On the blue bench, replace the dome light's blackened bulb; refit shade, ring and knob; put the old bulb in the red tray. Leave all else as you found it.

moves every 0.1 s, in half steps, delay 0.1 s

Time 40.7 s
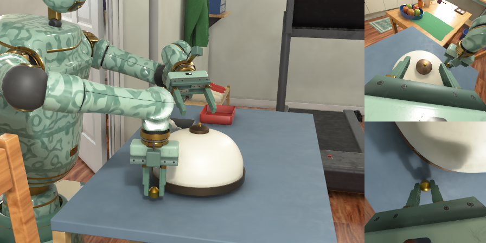C517 R486628516499600500600501496025e426555482 L513587553528553420406500467074e489586664

hold
hold
L500498500
R500502500
R500506502
R498506502
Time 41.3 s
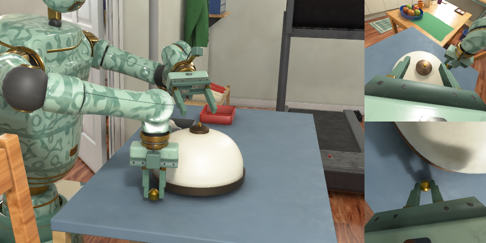C517 R486629516500600500600500496025e426556482 L513587553528553420406500467074e489586663

R498504500
R498504500
R500504500
R500504500
R498498500
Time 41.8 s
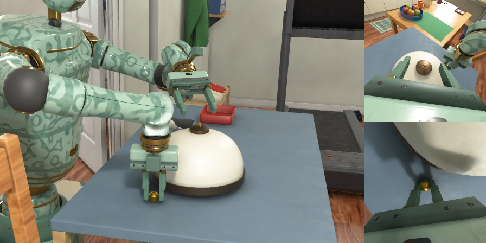C517 R486630516499600500600501496025e426556482 L513587553528553420406500467074e489586663

R498498500
R500498500
hold
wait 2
R500498500500500500520 L500500498
L501512492
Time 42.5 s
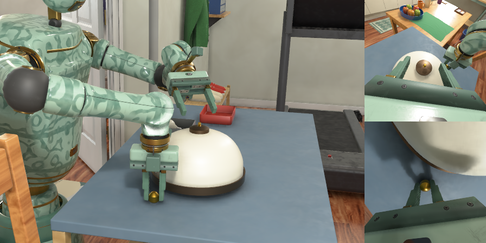C517 R486630516500600500600500496025e426556482 L513587553528553420406500467074e489586663

R498496500 L500526486500500500497
R498482500 L500532486
R498464500 L500530488
R498452502 L501526492
R498450502 L499522494
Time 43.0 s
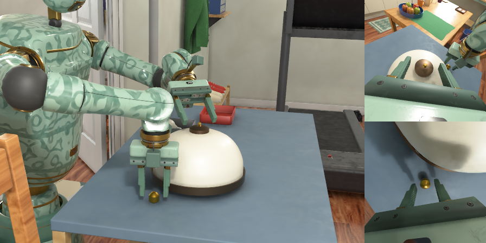C517 R486627516500600500600500496045e426555482 L513593550528553420406500467071e488590661

R500456500 L500512498
R500464500
R500480500
hold
R498498500
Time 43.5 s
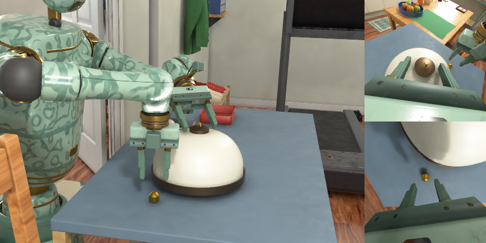C517 R486617516500600500600500496045e424551482 L514596549528553420406500467071e487592661

L498498500500500500476
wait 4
L498500500500500500495
hold
hold
L500472500
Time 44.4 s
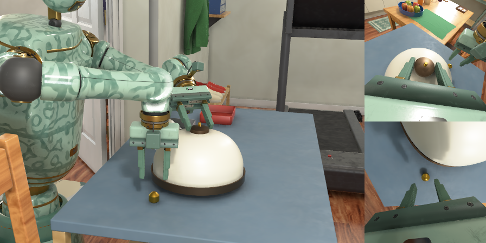C517 R486617516499600500600501496045e424551482 L514596549528553420406500467051e487592661

L498444502
L493426517500504500500
L488428538500508500500
L483450570502514500500
L476482593502520500500
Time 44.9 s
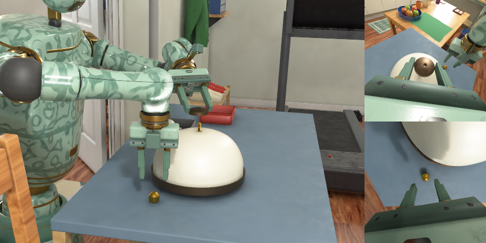C517 R486617516499600500600501496045e424551482 L512583553526553419405500469051e490584663

L473516599500522502500
L475544595500522502500
L477568585500520500500
R502498500500500498507 L481582574500516500500
R516488501500504498500 L482590566500514500500
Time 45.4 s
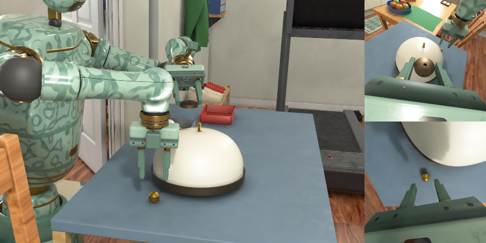C517 R486617516499600500600501496045e424551482 L506589577511554416401500487051e487590687

R535476503498508500512 L483594559500512500500
R553462502498510500500 L486594553500512500500
R563456502500512500512 L489590546500510500500
R565460502500514498500 L492584536500508500500
R561468502500512498504 L492576526
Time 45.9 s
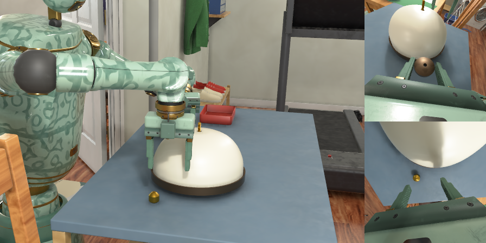C517 R497610516500600500599500489076e432548486 L502613592502553415400501498051e475602704

R547488503500508498500 L496562515500502502500
R529506502500506500500 L497548509
R512510500 L498526502
hold
hold
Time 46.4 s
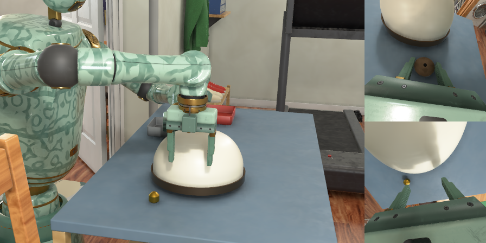C517 R508607517500600500598500482080e441547492 L501628596499553415400499501051e469608707

hold
L500500500
L500502500
L498504500
L498506500
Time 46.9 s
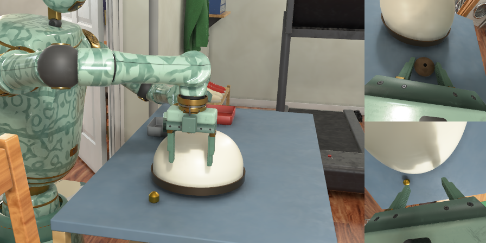C517 R508607517500600500598500482080e440547492 L501628596499553415400500501051e469608707

L500506502
L500506500
L498504500
L498504500
L500504502
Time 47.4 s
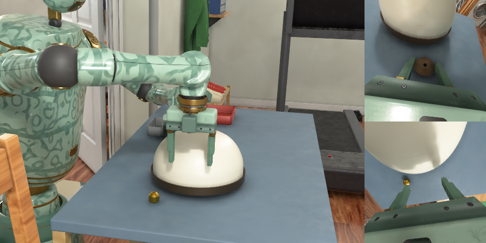C517 R508607517500600500598500482080e440547492 L501630596499553415400500501051e469608707

L498498500
hold
L500498500
hold
hold
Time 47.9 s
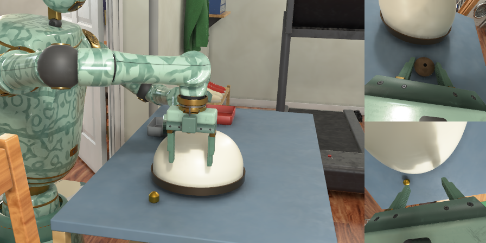C517 R508607517500600500598500482080e440547492 L501630596499553415400500501051e469608707

hold
L498500500500500500519
hold
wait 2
L500498502
L501480504
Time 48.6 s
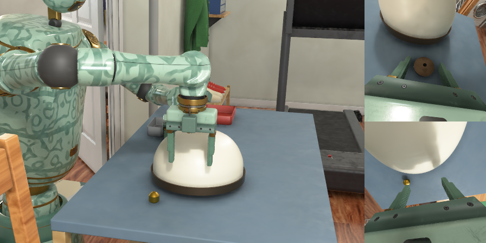C517 R508607517500600500598500482080e440547492 L501630596499553415400500501070e469608707

L501456508
L501434508504502497500
L503420506510502496506
L508412499518502497500
L515410494526504496500
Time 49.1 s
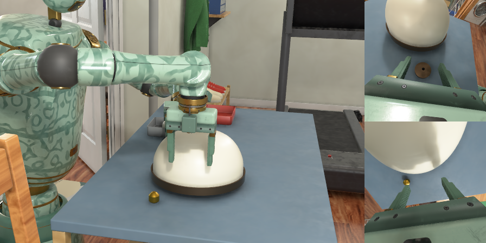C517 R508607517500600500598500482080e440547492 L501618598500556417400501501070e473602708

L518408485532504495500
L521408480538504494500
L528418473548506494500
L534434470558510493503
L537474468564510492500
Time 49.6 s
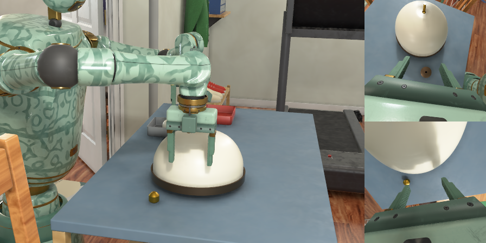C517 R508607517500600500598500482080e440547492 L508595594499580440400504506076e490575693

L539520467565510492500
L538554472560510494500
L533570479550508494500
L522566486534506495500
L513554492520504497500
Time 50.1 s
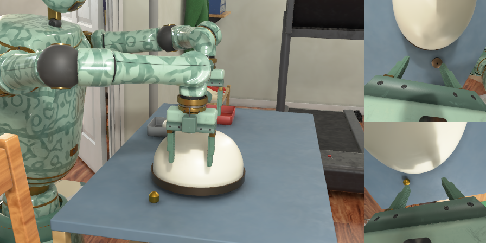C517 R508607517500600500598500482080e440547492 L518601586499600491401501517079e491552659

L506534497
L500514500502500500500
L498502500
hold
hold
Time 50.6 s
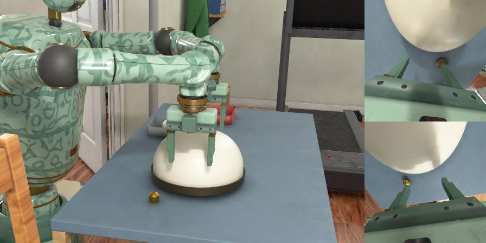C517 R508607517500600500598500482080e440547492 L519608585500600500402500519079e490554652

hold
L498520498
R498502502 L495540497
R501524504 L495552495
R501548508 L497552494
R502562510 L499548492
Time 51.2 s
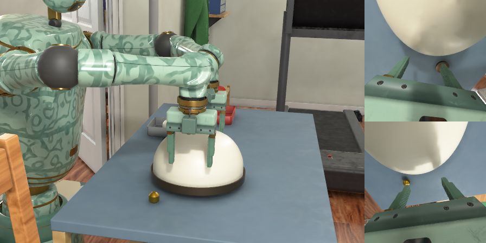C517 R508609517500600500598500482080e441548492 L519615584500600500402500519079e490559651

R500560510 L496538490
R500542514 L496522486
R501520518 L496506486
R503504520 L496498486
R503500520 L496498486
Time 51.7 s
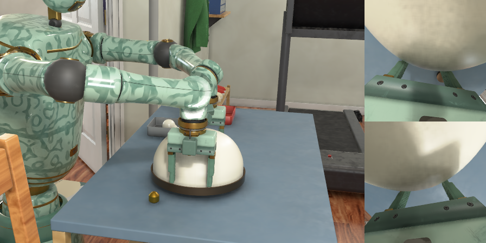C517 R508622520500600500598500482080e443554493 L518624581500600500402500519079e490564648

hold
hold
hold
hold
hold
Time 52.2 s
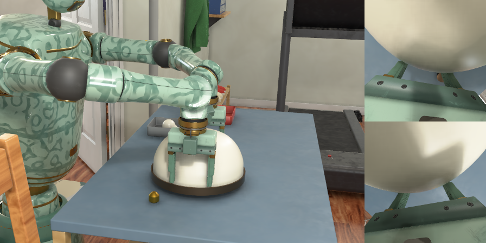C517 R508622521500600498599500483080e444554494 L518624581500600502402500518079e489563646

R503486518506500499500 L494482487
R503468518 L494466487
R501444516504498497500 L492444487
R499426516 L490426485
R499416516 L490414487
R501408518 L492406487
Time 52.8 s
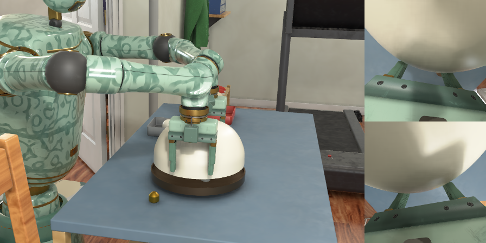C517 R509613521500600497599500483080e443549494 L519615581501600502402500518080e489557647

R503404522506500499500 L494402491494502501500e491454495
R504404528 L495404497
R509412545506502499500 L504412514494504501500
R514422563506504499500 L515422530494508501500
R521440580504506499500 L522440547494510503500
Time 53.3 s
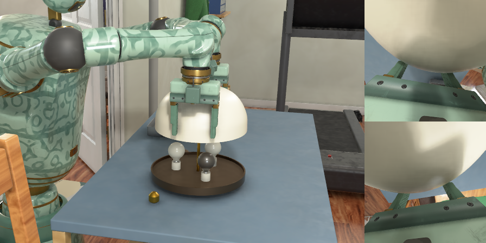C517 R510590524500600498598500482080e443538498 L520592584501600503402501519080e487544647

R525456591504506499500 L528456558494510503500
R528474599506508499500 L532472564492510503500
R528484601506508497500 L533484566494510503500
R526492601506508497500 L533490566494510503500
R526494601506508497500 L533492566494510503500
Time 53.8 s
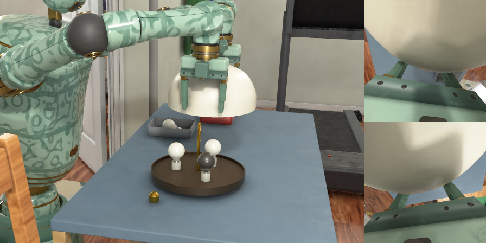C517 R516581543499600498597501476081e453533511 L531583603502600502403501526080e488538660

R526494597506508497500 L530492562494510503500
R524494589504506497500 L525494555494510503500
R520494572503504495500 L518492538494508503500
R515494554505504495500 L510492523
R508494535 L499492504
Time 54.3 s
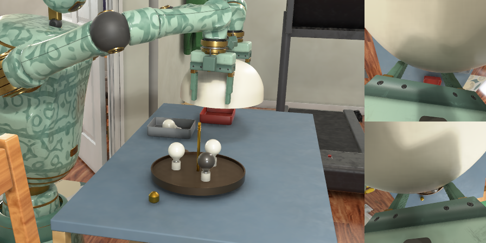C517 R522581563499600498595501469081e461533527 L541583621502600502405501532080e489538672

hold
hold
L487494484495502505500
hold
hold
R508494537504500497500 L497494507495504505500
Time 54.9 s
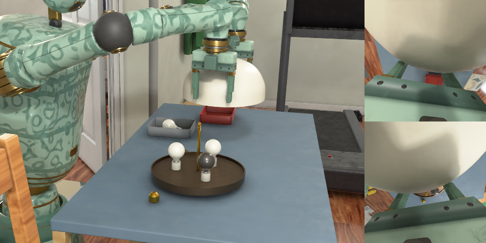C517 R523581566499600498595501468081e462533529 L542583624502600502406501533080e489538673

R516496560504504497500 L511494529495506505500
R521502582503506495500 L522500547494508503500
R524510587503506495500 L525510553494510503500
R524522587503506495500 L525522553495510505500
R523536583503506495500 L524536549495508505500
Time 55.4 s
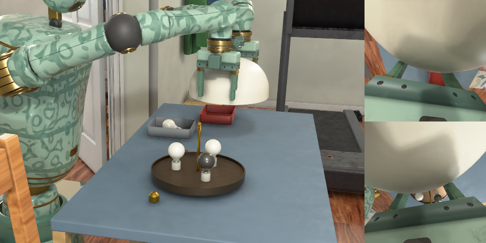C517 R527584581499600498593501463081e466535542 L549585637502600502408501538080e489539678

R522552575503504495500 L521552541497508505500
R518564564503504495500 L515562532497506505500
R514572550503502495500 L509572519
R511576541503502495500 L504576510495504505500
R507580531 L498580500
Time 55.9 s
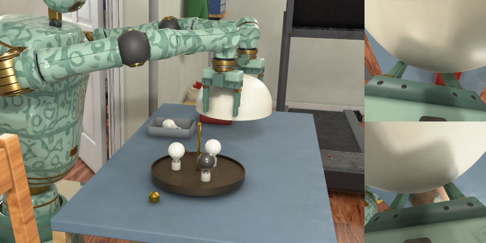C517 R531601595498600498591501459081e470546557 L556603650502600502410501543080e491548684

R506580523 L495580493
R503576518 L492576487
R500568514 L490570485
R500554512 L488554486
R502536512 L489536483
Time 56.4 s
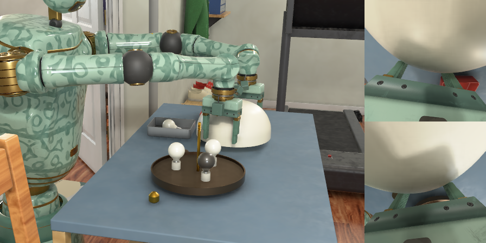C517 R532622597498600499591501458081e472559559 L557624652502600502410501544080e492560685

R502516512 L489516483
hold
hold
hold
R502496512 L489496483
R502498512 L489498483
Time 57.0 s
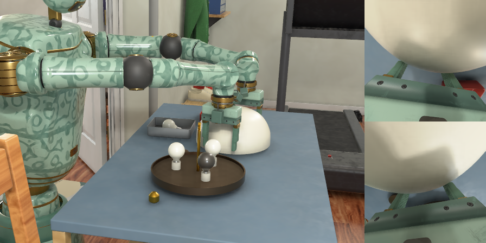C517 R532626597499600499591501458081e472562560 L557628652502600502410501543080e492563685

R502500512 L489500483
R502500512 L489502483
R500500512 L489502483
R500500512 L489500483
R502500512 L489498483
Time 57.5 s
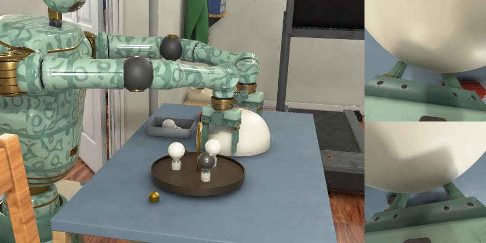C517 R532628597499600499591501458081e472563560 L557630652502600502410501544080e492564685

R498498500500500500500 L498498500500500500500
hold
hold
hold
hold
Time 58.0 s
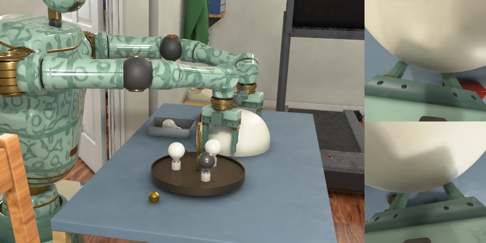C517 R532628597498600498590501457080e472563560 L557630652502600502410501544079e492564685

hold
R494498491 L504496514
R491498481 L510492525
R488498478 L510468523
R489492480 L506440515
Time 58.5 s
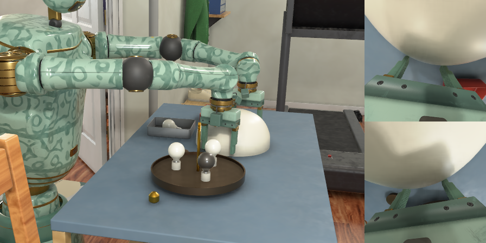C517 R531628594499600498591501458080e472563556 L558629655502600502410501544079e492564685

R492470485 L501414508
R492446487500502498500 L499400504
R488430474497504494500 L498396502
R481428454496508490500 L498402500
R471436434496512485500 L498422500
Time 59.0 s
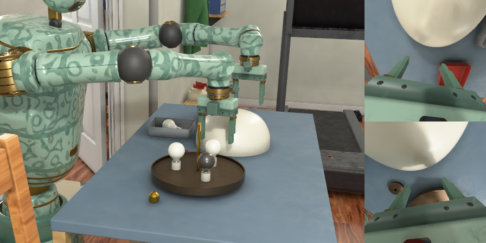C517 R528616588502600497590497456080e472555547 L559605657502600502410501543079e491552685

R465448419495516481500 L498446500
R461458407495518479500 L498472500
R460462403494518477500
R460462401494518477500 L500498500
R458462401494520477500
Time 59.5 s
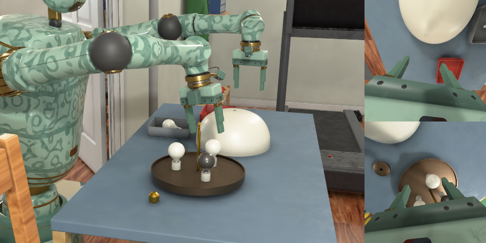C517 R519604565522597492580478444080e462543519 L559595657502600502410501543079e491546682

R458462401496520476500 L498498500
R458462403498518474500
R460462401498518474500
R460462401498518474500
R458462401498516474500
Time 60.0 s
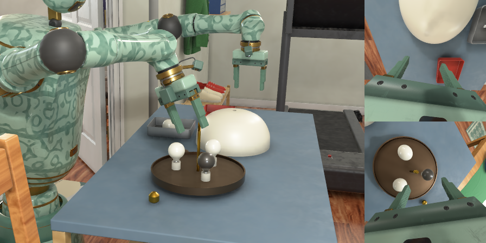C517 R509593539542589485561460432080e441539495 L559595657502600502410501543079e491546682

R458462401500516476500
R458462401500516474500
R458462401500516474500
R458460401502516473500
R458460401504516473500
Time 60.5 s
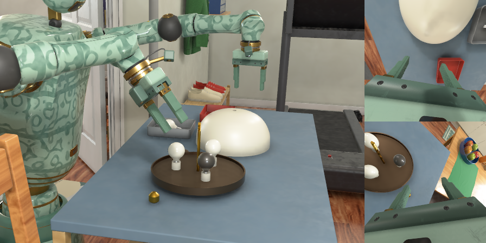C517 R498583513560577479539448424080e413546479 L559595657502600502410501543079e491546682

R459462405504514473500
R462464413502512475500
R471470430501510480500
R478478451502508486500
R488488474501504492500
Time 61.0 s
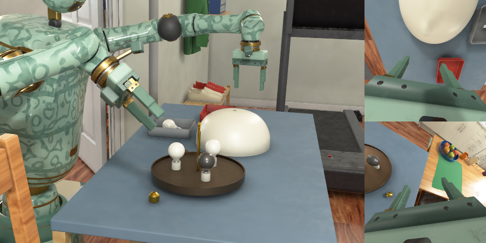C517 R489574491573563474519444419080e388560475 L559595657502600502410501543079e491546682

hold
hold
hold
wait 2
B500495500
B500485500
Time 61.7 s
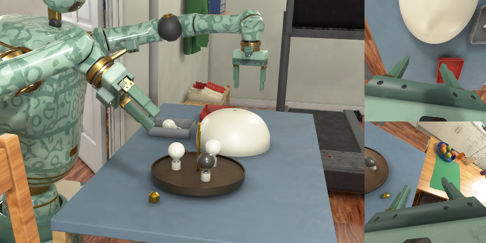C517 R488573489575561473517444419080e385562475 L559595657502600502410501543079e491546682

B500474500
B500465500
B499457500
B499451500
B499446500
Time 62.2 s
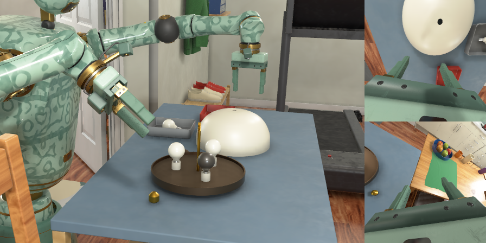C517 R485573475574561473517444419080e382562461 L557595643502600502410501543079e488546668

B500444500
B500445500
B499448500
B499452500
B500458500
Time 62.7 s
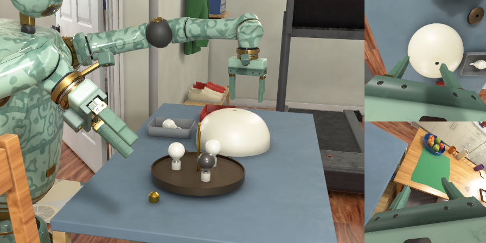C517 R480574446574561473517444419080e377562432 L551595614502600502410501543079e483546639

B500466500
B500476500
B500487500
hold
hold
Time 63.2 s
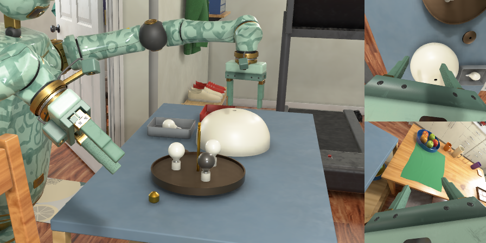C517 R477574430575561473517444419080e374562416 L548595598502600502410501543079e480546623

hold
hold
hold
hold
hold
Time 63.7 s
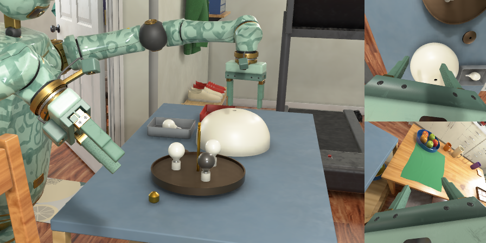C517 R477574430575561473517444419080e374562416 L548595598502600502410501543079e480546623

L486494476500502500500
L471488448500504500497
L457484424500508500500
L451482411498508502500
L448480405498508502500
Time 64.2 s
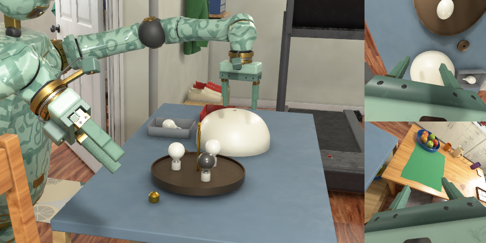C517 R477573430575561473517444419080e374562416 L542593586502600502412501547076e479544623

L448482401498510502495
L446482401498510502500
L446480403498510502500
L448480403498508500500
L448484403498508500496
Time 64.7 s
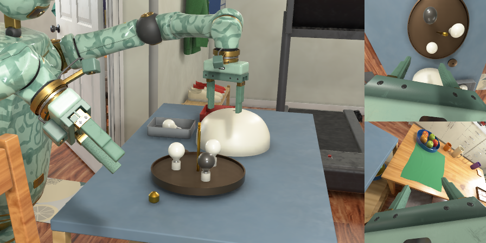C517 R477573430574561473517444419080e374562416 L529588560501600501416500554071e479540613

L451496409498508502500
L457512420498508502500
L466536441
L478552461500504500500
L489558482
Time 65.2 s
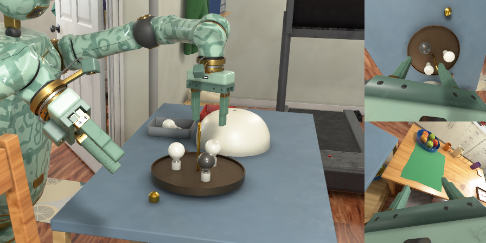C517 R477574430574561473517444419080e374562416 L518592539500600500419500559067e478541600

L497556492
L500550500
L500542502
L500524502
L498508500
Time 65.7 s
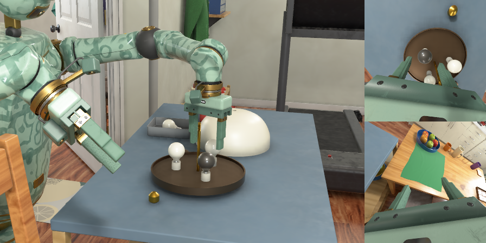C517 R477573430575561473517444419080e374562416 L517605537500600500420500560067e480548599

hold
hold
L500498500
hold
hold
L500516502500500500492
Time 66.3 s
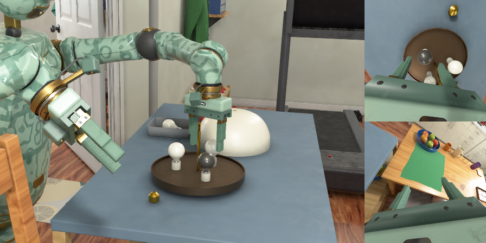C517 R477574430575561473517444419080e374562416 L517606537500600500420500560067e480549599

L502534502500500500489e505528503
L502540502
L500536500
L500530500
L500524500
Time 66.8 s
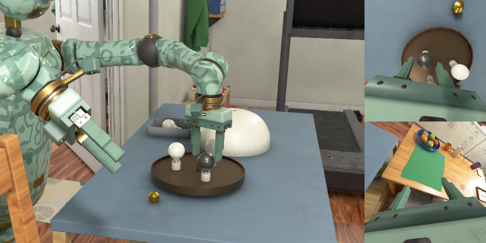C517 R477574430574561473517444419080e374563416 L518613537500600500420500560056e481554599

L500514500
hold
L498498500
hold
hold
